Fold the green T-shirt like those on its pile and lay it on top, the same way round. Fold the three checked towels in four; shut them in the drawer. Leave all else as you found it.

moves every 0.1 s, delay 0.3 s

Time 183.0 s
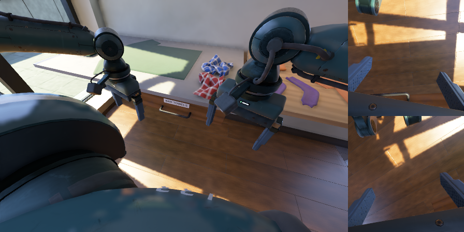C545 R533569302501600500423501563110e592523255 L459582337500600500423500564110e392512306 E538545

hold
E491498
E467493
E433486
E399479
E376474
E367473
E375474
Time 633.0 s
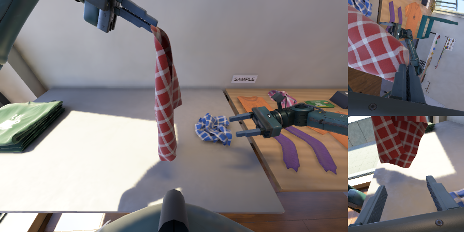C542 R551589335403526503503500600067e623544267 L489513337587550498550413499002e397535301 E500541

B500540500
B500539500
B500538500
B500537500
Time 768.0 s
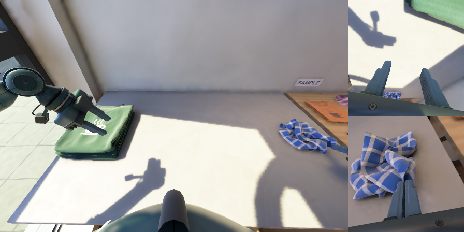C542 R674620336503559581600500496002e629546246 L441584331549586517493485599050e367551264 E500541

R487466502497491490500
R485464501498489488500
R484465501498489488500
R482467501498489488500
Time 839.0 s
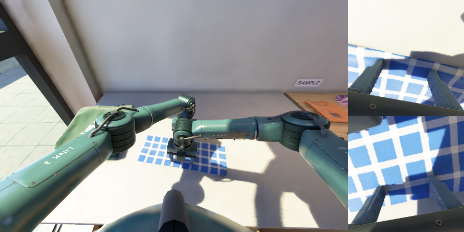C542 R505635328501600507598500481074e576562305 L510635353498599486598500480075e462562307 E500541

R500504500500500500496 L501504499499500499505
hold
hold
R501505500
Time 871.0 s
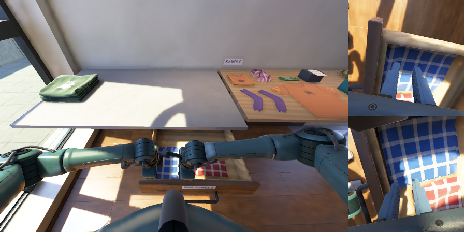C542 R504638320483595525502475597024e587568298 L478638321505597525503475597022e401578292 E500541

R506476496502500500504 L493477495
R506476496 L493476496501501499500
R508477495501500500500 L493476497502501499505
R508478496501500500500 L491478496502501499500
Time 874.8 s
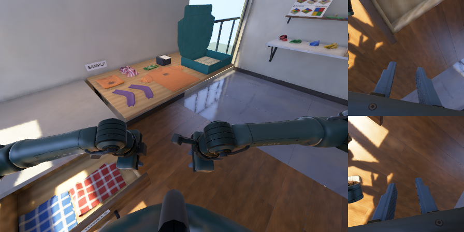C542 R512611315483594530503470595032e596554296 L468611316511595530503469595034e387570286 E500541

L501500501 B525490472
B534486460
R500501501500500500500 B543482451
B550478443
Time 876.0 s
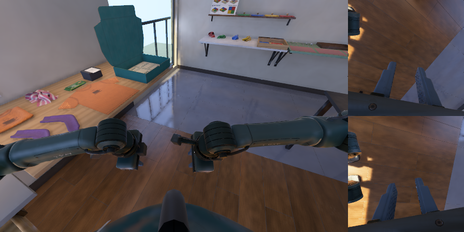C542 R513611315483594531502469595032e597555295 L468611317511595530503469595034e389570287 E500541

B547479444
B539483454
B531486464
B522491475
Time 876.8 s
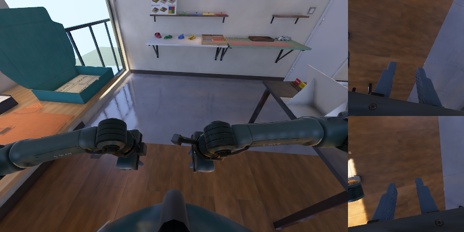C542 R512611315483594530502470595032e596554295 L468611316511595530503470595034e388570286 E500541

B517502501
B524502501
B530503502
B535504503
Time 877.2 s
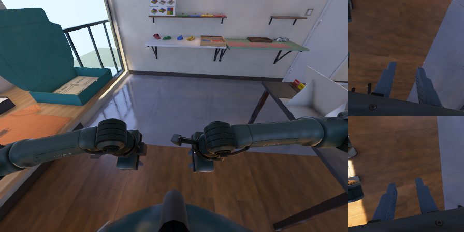C542 R513611315483594531502469595032e598555295 L468611317511595530503469595034e389570287 E500541

B540505503
B545505503
B550506503
B554506504
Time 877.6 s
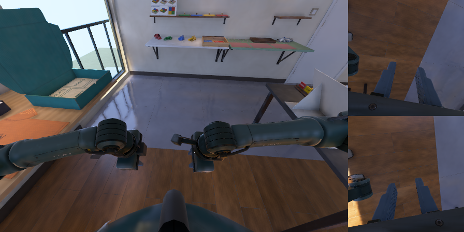C542 R513611315483594531502469595032e598555293 L468611317511595530503469595034e389570285 E500541

B559507504
B562507504
B565508504
B568508505
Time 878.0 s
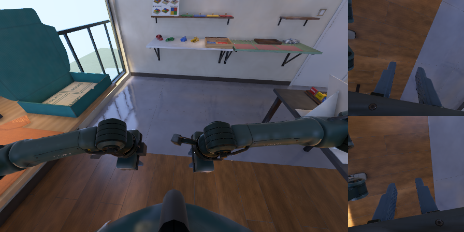C542 R513611315483594531502469595032e598554292 L468611317511595530503469595034e389570284 E500541

B571509505
B572509505
B574509505
B576509506
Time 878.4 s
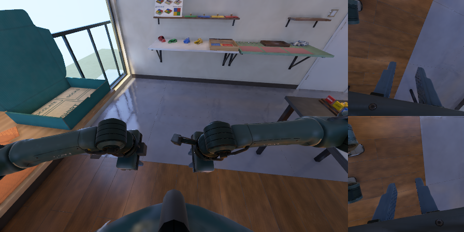C542 R513611315483594531502469595032e597554295 L468611317511595530503469595034e389570287 E500541

B576509506
B576509505
B575508505
B574508505
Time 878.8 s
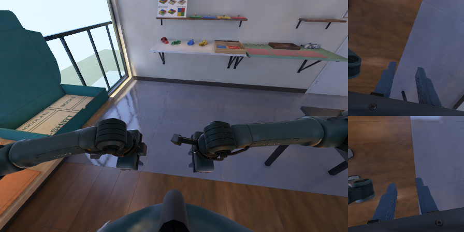C542 R513611315483594531502469595032e597554295 L468611316511595530503469595034e389570287 E500541

B572508505
B570509505
B567508505
B565508505
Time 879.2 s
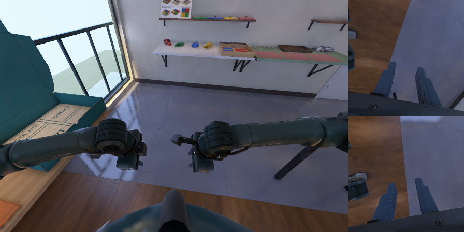C542 R512611315483594531502469595032e598554291 L468611317511595530503469595034e389570284 E500541

B562507504
B559507504
B554506504
B549506504
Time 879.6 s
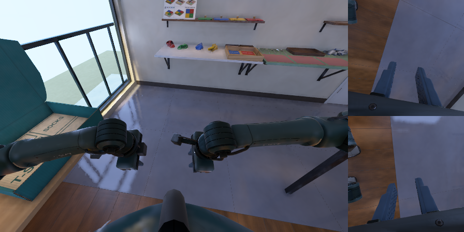C542 R513611315483594531502469595032e597554295 L468611317511595530503469595034e389570287 E500541

B544505503
B539505502
B534504502
B528503502
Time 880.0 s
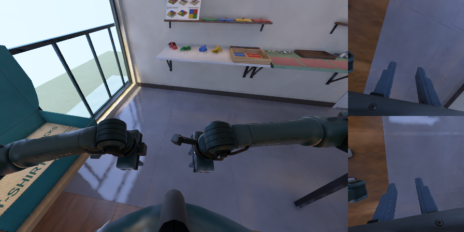C542 R513611315483594531502469595032e597554295 L468611317511595530503469595034e389570287 E500541

B522502502
B516502501
B510501501
hold
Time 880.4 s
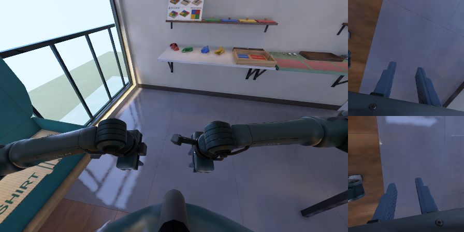C542 R513611315483594530502470595032e598554294 L468611316511595530503469595034e389570286 E500541

hold
hold
hold
hold
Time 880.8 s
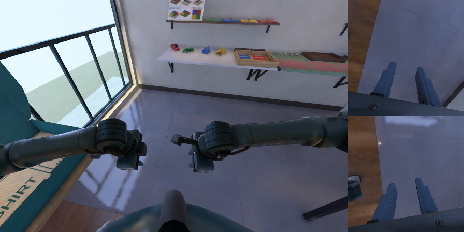C542 R513611315483594531502469595032e597554295 L468611317511595530503469595034e389570287 E500541

hold
B504499501
B510498503
B519497505
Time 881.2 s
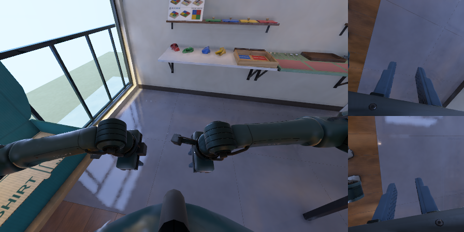C542 R513611315483594531502469595032e597554295 L468611317511595530503469595034e389570287 E500541

B527496508
B535495510
B541494512
B548493513
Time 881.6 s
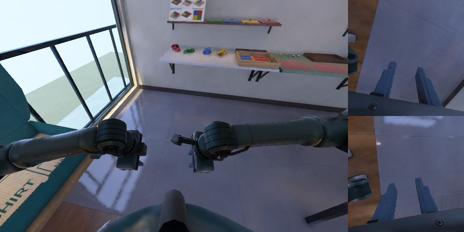C542 R513611315483594531502469595032e597555296 L468611317511595530503469595034e389570288 E500541

B554492515
B559491517
B563490518
B566490519
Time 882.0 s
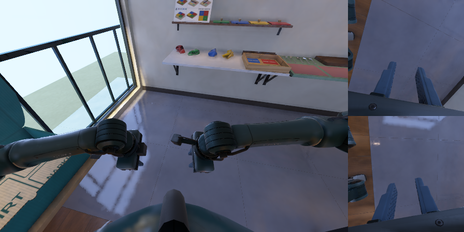C542 R513611315483594531502469595032e597555296 L468611317511595530503469595034e389570288 E500541

B569490520
B572490521
B573490521
B573489521
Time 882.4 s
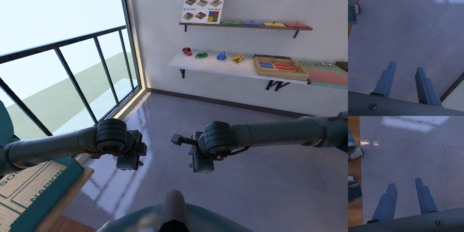C542 R512611315483594531502469595032e597555296 L468611317511595530503469595034e388570287 E500541

B572489520
B571490520
B569490520
B565490519
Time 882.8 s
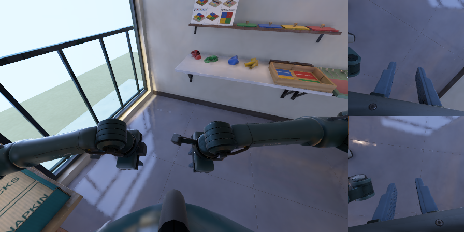C542 R513611315483594531502469595032e597554295 L468611317511595530503469595034e389570287 E500541

B561491517
B556492516
B551493515
B545493513
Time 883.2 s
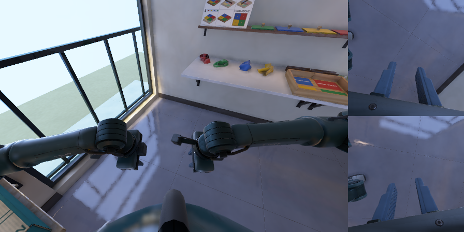C542 R513611315483594530502470595032e597554291 L468611316511595530503469595034e388570284 E500541

B538494510
B531495509
B523496507
B515497505
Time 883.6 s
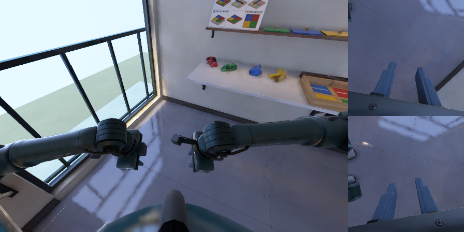C542 R513611315483594530502470595032e597554293 L468611316511595530503469595034e388570285 E500541

B507499502
B505499504
B508498512
B516497523
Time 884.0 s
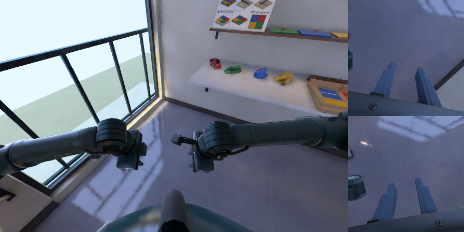C542 R512611315483594530502470595032e597554295 L468611316511595530503469595034e388570287 E500541

B525496535
B533494545
B540493555
B545493563
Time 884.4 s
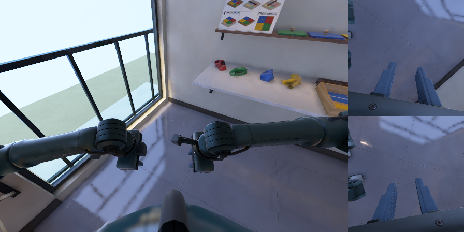C542 R513611315483594531502469595032e597555296 L468611317511595530503469595034e389570288 E500541

B550492570
B554492575
B557492579
B558492581
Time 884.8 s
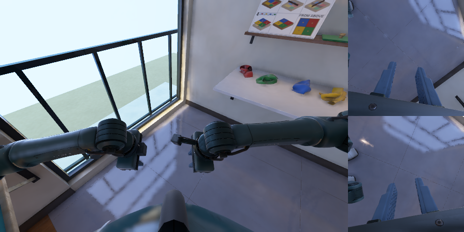C542 R513611315483594531502469595032e597554296 L468611317511595530503469595034e389570287 E500541

B558492582
B557492581
B555492578
B552492574
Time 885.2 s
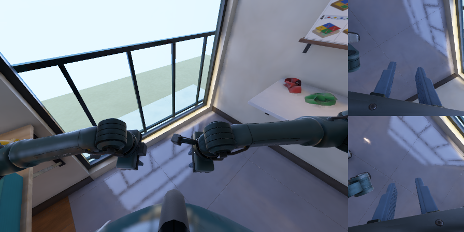C542 R512611315483594531502469595032e597554295 L468611317511595530503469595034e388570287 E500541

B548493568
B543493560
B537494551
B529495542
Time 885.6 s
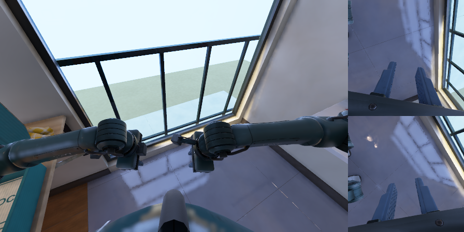C542 R512611315483594530502470595032e597554295 L468611316511595530503469595034e388570287 E500541

B522496532
B514497520
B507498509
B503499506
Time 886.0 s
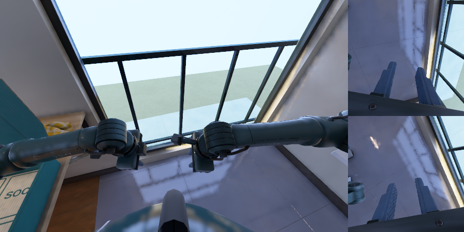C542 R513611315483594530502470595032e598554293 L468611316511595530503469595034e389570287 E500541

B504498512
B508497523
B512495533
B516494543
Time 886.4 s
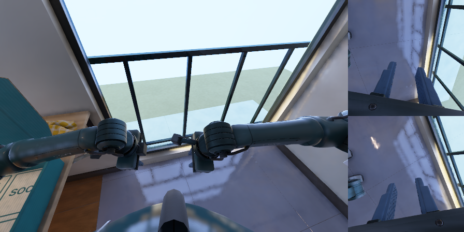C542 R513611315483594531502469595032e597555296 L468611317511595530503469595034e389570288 E500541

B520492552
B523492560
B525491566
B527490572
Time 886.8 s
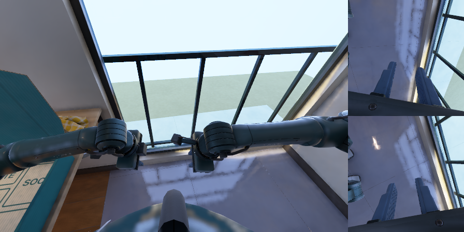C542 R512611315483594531502469595032e598555293 L468611317511595530503469595034e389570288 E500541

B529490577
B530490580
B531490582
B531489584
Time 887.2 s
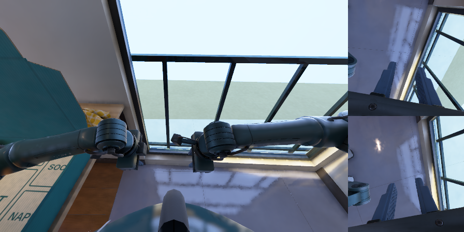C542 R513611315483594531502469595032e599554291 L468611317511595530503469595034e390570289 E500541

B531489583
B530489582
B529490578
B528491574
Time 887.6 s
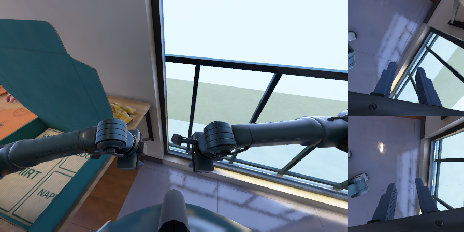C542 R512611315483594531502469595032e597554295 L468611317511595530503469595034e388570287 E500541

B526491570
B523491563
B520492555
B518494547
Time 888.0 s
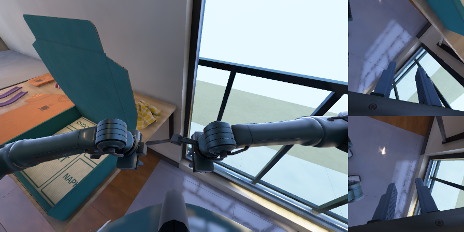C542 R513611315483594530502470595032e597554295 L468611317511595530503469595034e389570287 E500541

B514495538
B510496529
B506497518
B503499508
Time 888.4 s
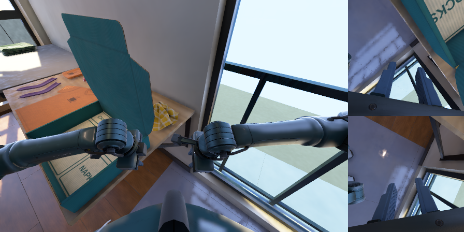C542 R513611315483594531502469595032e598554293 L468611317511595530503469595034e389570288 E500541

hold
hold
hold
hold
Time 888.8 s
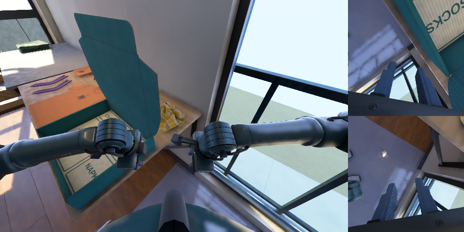C542 R513611315483594531502469595032e597554295 L468611317511595530503469595034e389570287 E500541

hold
R506496500500499499503 L492496499499500500500
R513492500499497498505 L484492497497500501500
R521487500499495497500 L474487495495499502500
R527484501498494496503 L467484494494499502500
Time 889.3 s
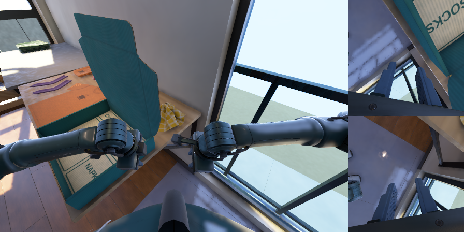C542 R513611315483594531502469595032e598554295 L468611316511595530503469595034e388569287 E500541

R530483501498494495500 L464482493494499502500
R530483500498493495503 L464482493494500502500
R531482501498493495500 L463481493494500503500
R530482501498493495503 L463482493493499503500
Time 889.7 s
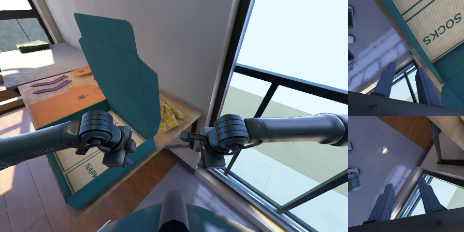C542 R521606315485595528495471596040e604550291 L458606315508597525503475597034e381565282 E500541

R530482501498494496500 L463482493493499502500
R529483501498494496500 L464482494494499502500
R528485500499494496500 L467483494494499502500
R524487500499495496504 L471486495495500502500
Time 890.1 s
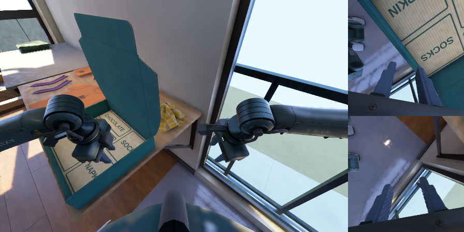C542 R533598315489596524484475595046e613544283 L443599312505599516503484599034e372557273 E500541

R518490500499496497500 L478490496496500502500
R512492501499497498500 L485493497
R506496501 L493496499
L497498500499500501500
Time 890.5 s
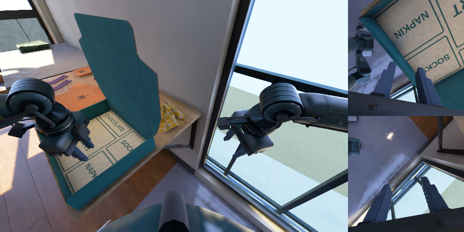C542 R545592315492597521474478594050e619541274 L429592310502600508502492600034e367551264 E500541

L500500500
hold
hold
hold
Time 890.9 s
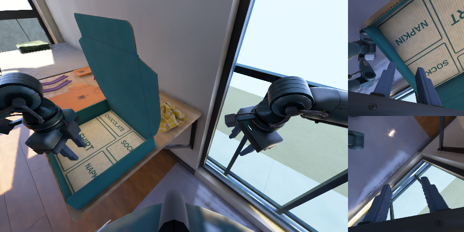C542 R548590315493598520471479593050e620540272 L425590310500600506502494600034e366549261 E500541

B503498504
B511491517
B521483533
B529477544
B530476545
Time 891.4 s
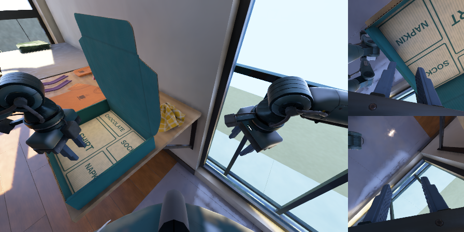C542 R548590315493598520472479593050e621540274 L425590310500600505502495600034e367549262 E500541

B525481537
R500499499500500499500 B514489521
hold
B499500500
